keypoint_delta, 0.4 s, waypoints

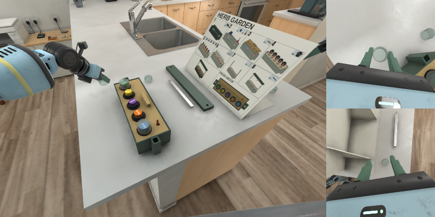R 509 250 498, -39 81 43, 75 0 67, 52. L -276 376 533, 19 81 55, 95 -1 -32, 41. Base. Head -6 47. Camera 1342, 0 73 68, 100 0 0

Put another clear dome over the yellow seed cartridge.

R501601505500499502500498502 L500500500492500503510500497 B500500500
